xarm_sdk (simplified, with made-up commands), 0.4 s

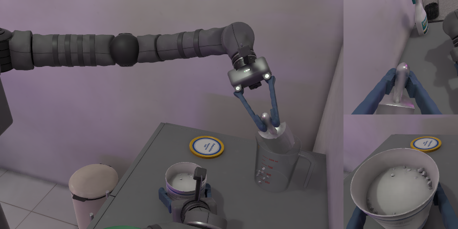R 607 71 913, -24 86 -46, 96 27 0, 108. L 797 115 1124, 35 -76 -54, -87 -5 -49, 14. Camera 668 -581 1570, -13 84 -53, 99 15 0
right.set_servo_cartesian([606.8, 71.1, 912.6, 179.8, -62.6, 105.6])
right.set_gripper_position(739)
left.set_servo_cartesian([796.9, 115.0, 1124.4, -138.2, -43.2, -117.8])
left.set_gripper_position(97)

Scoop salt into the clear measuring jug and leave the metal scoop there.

right.set_servo_cartesian([606.8, 71.3, 912.8, 179.8, -62.5, 105.6])
right.set_gripper_position(705)
left.set_servo_cartesian([801.7, 146.4, 1130.7, -119.8, -57.0, -125.2])
left.set_gripper_position(0)
